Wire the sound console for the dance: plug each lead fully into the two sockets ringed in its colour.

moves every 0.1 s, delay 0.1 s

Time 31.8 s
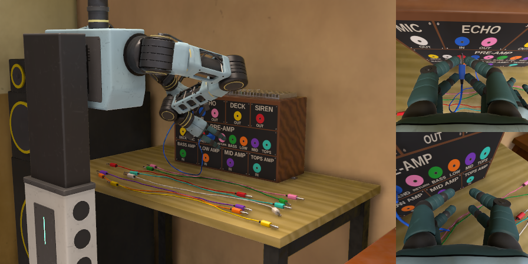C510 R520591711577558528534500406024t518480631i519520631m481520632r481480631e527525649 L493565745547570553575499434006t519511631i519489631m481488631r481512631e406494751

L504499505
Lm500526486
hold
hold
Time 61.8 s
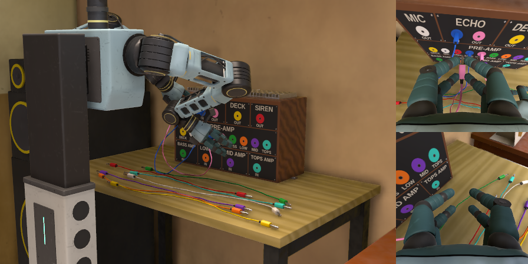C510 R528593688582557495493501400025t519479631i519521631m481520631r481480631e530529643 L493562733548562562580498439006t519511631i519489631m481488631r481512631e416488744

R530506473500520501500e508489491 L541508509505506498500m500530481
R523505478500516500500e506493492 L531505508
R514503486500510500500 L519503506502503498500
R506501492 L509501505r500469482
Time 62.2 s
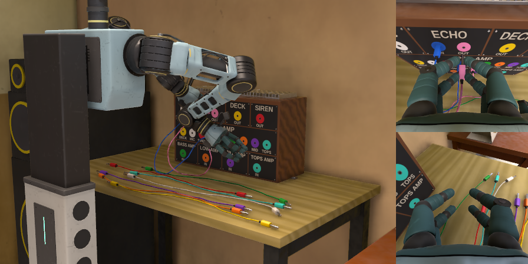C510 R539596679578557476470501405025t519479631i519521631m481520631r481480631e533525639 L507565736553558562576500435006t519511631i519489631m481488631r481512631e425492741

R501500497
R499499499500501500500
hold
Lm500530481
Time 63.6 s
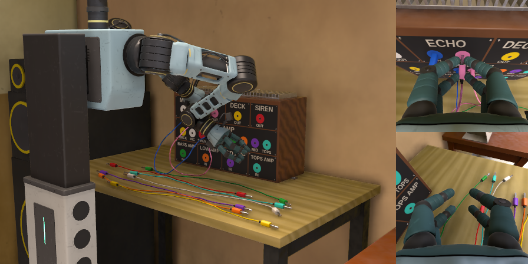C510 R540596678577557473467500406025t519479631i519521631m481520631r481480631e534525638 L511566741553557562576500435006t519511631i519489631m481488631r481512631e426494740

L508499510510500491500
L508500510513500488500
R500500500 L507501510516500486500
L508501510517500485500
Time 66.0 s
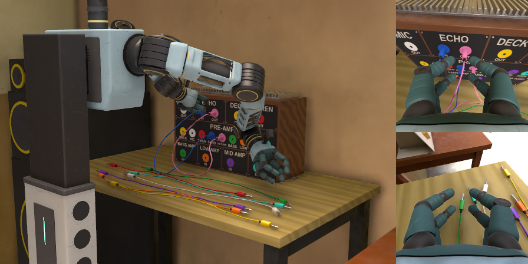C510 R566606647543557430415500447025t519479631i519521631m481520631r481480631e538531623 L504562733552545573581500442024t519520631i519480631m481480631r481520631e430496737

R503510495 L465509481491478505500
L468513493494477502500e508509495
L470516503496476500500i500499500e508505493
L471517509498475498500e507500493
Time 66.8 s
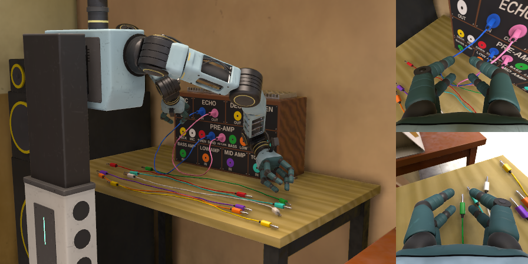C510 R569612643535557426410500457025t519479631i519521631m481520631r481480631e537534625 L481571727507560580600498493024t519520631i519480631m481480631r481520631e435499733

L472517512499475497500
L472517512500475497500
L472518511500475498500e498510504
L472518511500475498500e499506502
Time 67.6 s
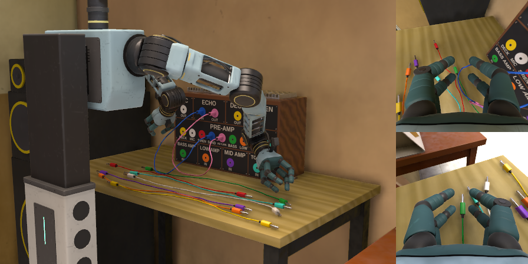C510 R570612643536557426410500456025t519479631i519521631m481520631r481480631e537534624 L462584735465561571586491550024t519520631i519480631m481480631r481520631e434505736

L479524512500479500500
L485531513499483502500
L494541514498488505500
L501547515497492507500
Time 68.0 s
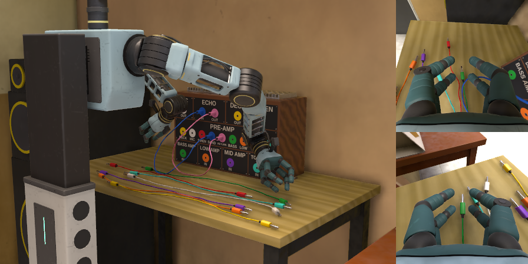C510 R569612643536557426410500456025t519479631i519521631m481520631r481480631e537534624 L454592739448561560571491570024t519520631i519480631m481480631r481520631e431512738

L504547514497495507500
L503541513497497506500
L500529509
L498517505
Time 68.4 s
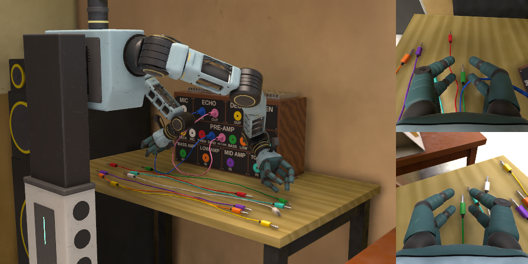C510 R570612643536557426410500456025t519479631i519521631m481520631r481480631e537534624 L454606743439558554565498576024t519520631i519480631m481480631r481520631e434525734

hold
hold
hold
L499500500
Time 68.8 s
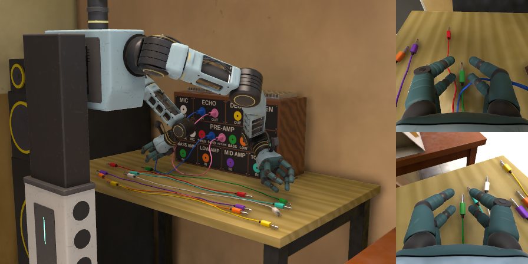C510 R570612643536557426410500457025t519479631i519521631m481520631r481480631e537534624 L454612745437557553564500577024t519520631i519480631m481480631r481520631e434529732

L499500500500500500500
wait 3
R498504500 L497504502
R498510500 L495509504500499500500
R498517500500501500500 L494517505
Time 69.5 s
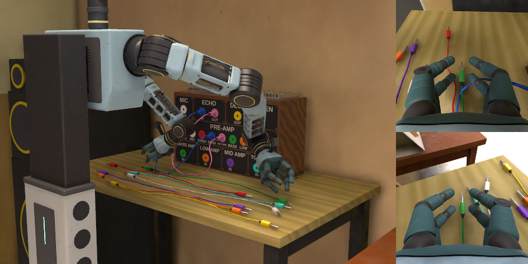C510 R570612643536557426410500457025t519479631i519521631m481520631r481480631e537534625 L454612745437557553565500576024t519520631i519480631m481480631r481520631e434529732

R499520499 L494521504500499500500
R498518500e491509511 L498519500
R498513499 L500515497
R498506500 L502509496
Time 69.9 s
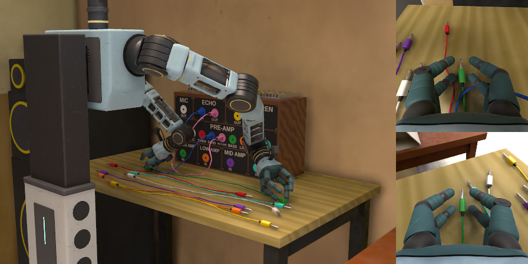C510 R569619643535557425409499457025t519479631i519521631m481520631r481480631e534538627 L453618746436557552563500577024t519520631i519480631m481480631r481520631e434534730

Rt500504500i500496500m500494499r500505500 Lt500495500i500506500m500505500r500495500
R499500500 L501501498
R499500500t500504500i500496500m500494500r500505500 Lt500495500i500506500r500495500
Rt500504500i500496500m500495500r500505500 L501501499t500495500i500506500m500506500r500495500
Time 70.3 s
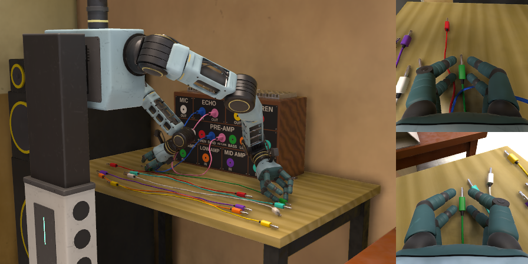C510 R569620643535557426410500457020t519482631i519518631m481517631r481483631e533539629 L454620745436557552564500577017t519516631i519483631m481481631r481517631e434536728

Rt500504500i500496500m500496500r500505500 Lt500495500i500506500m500506500r500495500
R499499501t500504500i500496500m500495500r500505500 L500500499t500495500i500506500m500507499r500495500
R498497501t500504501i500496501m500500499r500500499 L501498499t500495500i500506500m500503499r500495500
R497492504t500504500i500496500m500500499r500500499 L503493498t500495500i500506500r500494500
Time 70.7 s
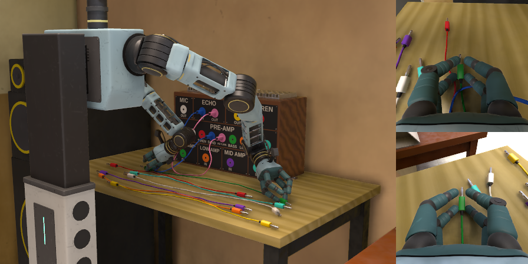C510 R569621643535557426410500457010t519487631i519513631m481513632r481486632e533539629 L454620745436557552564501577004t519510631i519490631m481483632r481512631e435536728

R495485507501499500500t500501500i500499500m500496499r500504499 L505486496t500502500i500497500m500506499r500500499
R491479512501495500500m500497500r500504500 L504479495500504499500m500507499
R486475516500490499500m500497500r500504500 L503474495500510499500m500508498
R481474520500484499500m500497499r500505499 L501472498500516500500m500507498
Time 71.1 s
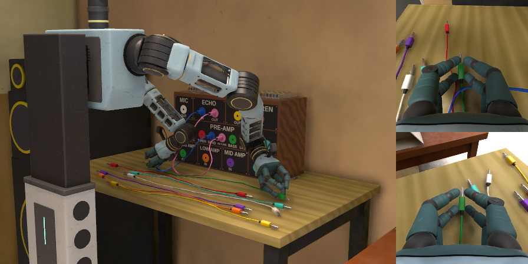C510 R568616646537558427411500454006t519489631i519511631m481513632r481486632e534536628 L456616744438558554566500575005t519510631i519490631m481486632r481513632e435533729

R478474524500479500500m500496499 L500472501500521500500m500506498
R476474525499477500500r500505498 L499472502500523500500m500506498r500496499
R476475526499476500500m500495499r500505498 L499471502500524500500m500506498
R475477527500476500500r500506498 L500471503500524501500r500495499e495466511
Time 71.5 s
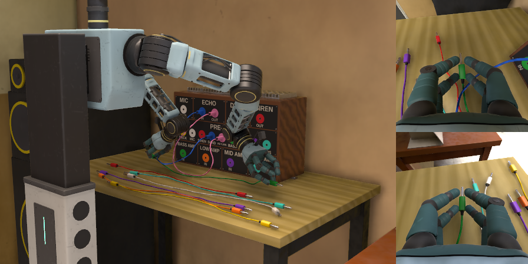C510 R561607655554558438425500434006t519489631i519512631m481514632r481487632e537531627 L457606744453558567582500557007t519511631i519488631m481488632r481515632e434523734

R473480528500476500500m500494498 L500472505500524501500r500494499e494466510
R471484530500475500500r500506498e499494509 L500473507501524501500r500493498e493466508
R470487532500475500500m500493498e497492518 L501475508501524500500
R470489532500476500500m500493497 L503479510500524500500m500506497r500493497
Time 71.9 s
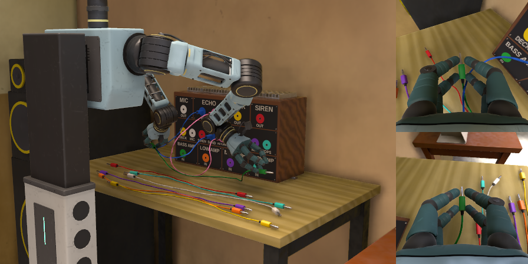C510 R552601665569558457447500415007t519489631i519512631m481513632r481487632e537527629 L458597746474557578595500531007t519511631i519488631m481488632r481514632e432512738

R470489533500476500500r500507497 L507484513500525500500r500492497e486479510
R470490533500476500500m500493497 L511492516500525500500e480491515
R469490533500475500500m500492497r500508497 L515499519500525500500m500507497r500492497e476501518
R469490533500475500500 L516503520500524500500e470509521
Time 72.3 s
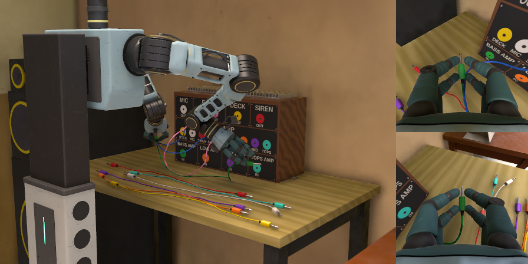C510 R543598677579558478473500404007t519489631i519512631m481513632r481487632e536525635 L461592751498558582600500502007t519511631i519488631m481487631r481513632e427504742

R469490533500475500500 L517505521500524500500m500508497r500491497e469511520
R470490533500475500500r500508497 L517507520500525500500e467512519
R470489533500475500500m500491496r500509497 L516508519501525499500r500491497e465514518
R470490532500475500500 L513513516500525499500r500490497e464517517
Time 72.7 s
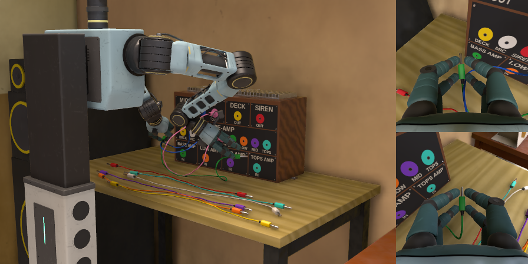C510 R532594689582558502502500400007t519489631i519512631m481513632r481487632e533522641 L468594758521558579597500474007t519511631i519488631m481487631r481513631e417507748

R470490532500475500500e496495509 L510518514500525499500m500509497e463521514
R470490532500476500500m500491496e492490515 L508522511500525500500e463523511
R471490532500476500500m500490496r500510496 L508524510501524500500r500490496e466526508
R475491532501475500500 L507526509500520500500m500510497r500490496e471525505
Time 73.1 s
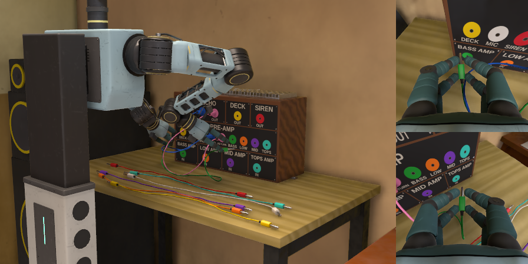C510 R522591700578558525531500405007t519489631i519512631m481513631r481487632e531520646 L473600763542558570585500448007t519511631i519488631m481487632r481512632e405513753

R483492532501475500500 L506527509500515499500e480527501
R496494531501475500500r500511496 L504526506500509499500m500511496r500490496e488524499
R510496529500475500500m500489496 L503522504e495522497
R520498527500477500500 L501515502e495515498
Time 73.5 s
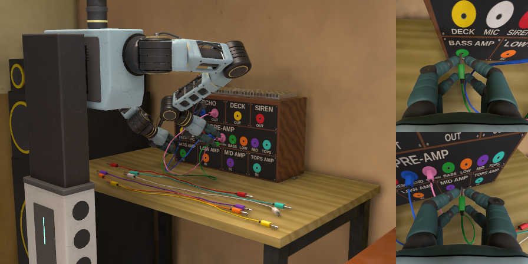C510 R517589712568557547557500418007t519489631i519512631m481513631r481487632e529515649 L475609765554557562575500434007t519511631i519488631m481487632r481512632e397521754

R523499524500479500500r500512495 Lm500512495r500489495e495512498
R519499519500485500500
R514499513
R508499507501496501500m500488496r500512495 Lm500512495
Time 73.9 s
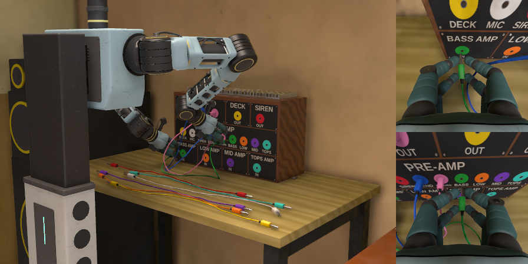C510 R523588721556557560574499432007t519489631i519512631m481513631r481487631e533509644 L475612766554557561575500434007t519511631i519488631m481487632r481512631e396526753

L500500500m500513495
Lr500488495
R500499499500500500500m500487495r500513495
R500499499 Lm500513494
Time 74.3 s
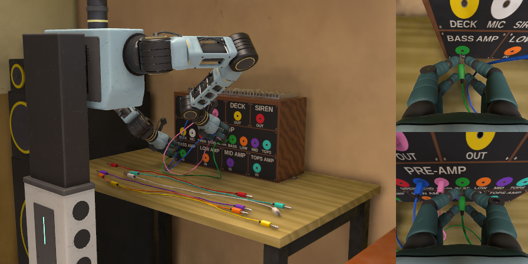C510 R525588722554557562575500434007t519489631i519512631m481513632r481487631e533509643 L475612766554557561575500434007t519511631i519488631m481487632r481512631e396526753

hold
R501500500 L500500500499501502500m500514494
R502500502r500514494 L502500502496502504500r500487495
R504501504500501500500m500486494 L504500504494503506500m500514494
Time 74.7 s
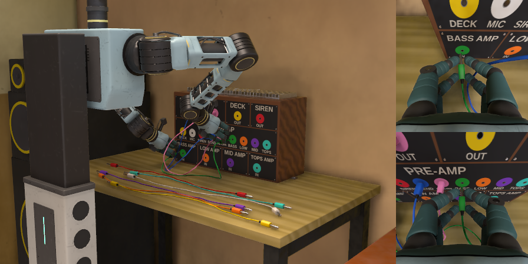C510 R525588723554557562575500434007t519489631i519512631m481513632r481488631e533509643 L475612766554558561575500434007t519511631i519488631m481488631r481512631e396526753

R506501506 L507501507492504508500
R508500508 L508500508492504507500r500487494
R509499509 L509499508r500486494
R509498509502500498500m500485494r500515494 L508497508500502500500m500515494
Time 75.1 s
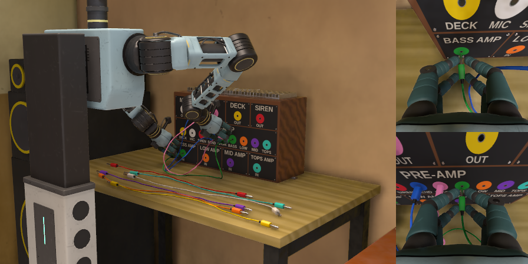C510 R527589725555558561575500433007t519489631i519512631m481513632r481488631e533509644 L478613769551567553572500430007t519511631i519488631m481488631r481512631e397522754

R509498509505500496500 L507497507505501495500
R509499510508500493500 L506497507509500491500m500515493
R510500511511500490500 L505499507513500487500
R510501511514500488500m500485493 L507500508516500485500
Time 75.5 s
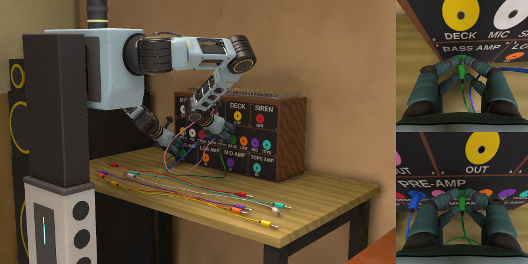C510 R530588728557551564575500433007t519489631i519512631m481512632r481488631e532510645 L480612771555561556571500430007t519511631i519488631m481488631r481512631e397523753

R511502511516500486500e494530505 L508501509517500483500m500515493r500485494
R509503510515500487500m500484493r500515493e495533501 L510502510516500483500m500515493e501534489
R510503511512500489500e496531499 L511503511515500484500e501534487
R510502510508500493500e497520499 L510504511513500487500r500485493
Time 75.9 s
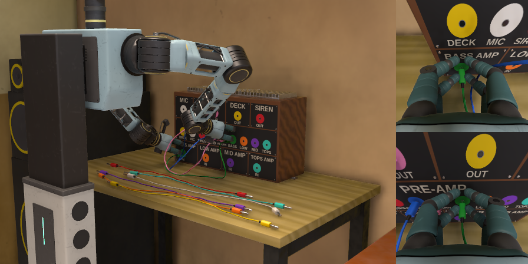C510 R532588730563531571575500433005t518490631i519511631m481513631r481488631e531519646 L482611773565539566571500430006t519511631i519489631m481489630r481512631e397532751

R510502510505500496500t501498501i500500501r500515494e498512499 L510505511509500491500m500514495r500485493
Rm500483493 L509505510506500494500
L509504509r500485494
Rm500482493 Lm500514496r500485494
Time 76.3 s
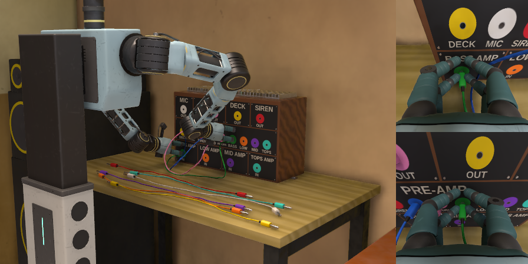C510 R532588731564524572575500433005t518490631i519511631m481513631r481489631e530524646 L483611774568525569571500430005t519511631i519490630m481489630r481512630e398539748

Rt501498501i500501501 Lm500514496
Rt501497501r500515495 Li500497502r500485495
Lm500514496
Rm500481493 Li500496502
Ri500502501 Lm500514495r500485495
Li500496502m500514495
Li500495502
hold
R509502510t500502501i500497501m500488495r500510496 Lt500495500i500501502m500510497r500491497
R508501508t500504501i500496501m500496499r500503499 L507504508i500502501m500504499r500497499
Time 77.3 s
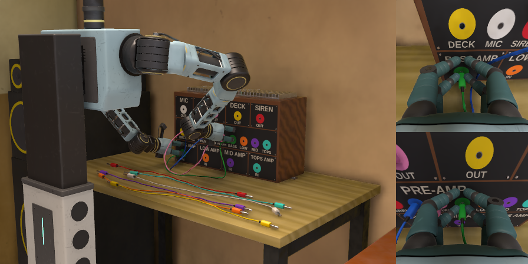C510 R532588731565524573575500433005t519489631i519510631m481512632r481488631e530524646 L483611774568524569571500430005t519511631i519490630m481489632r481511631e398540747

R506501506t500495500i500506500m500502499r500497499 L505503506500498501500t500504500i500494501m500497499r500504500
R504501503t500490500i500510500m500504499r500494499 L503503502500497501500t500510500i500489501m500494499r500506500
R502500500t500489499i500511499r500494499 L501502499500496501500t500511500i500487501m500493499r500506499
R499499498t500488501i500513501m500503499r500496500 L499501497499497501500t500511501i500486502
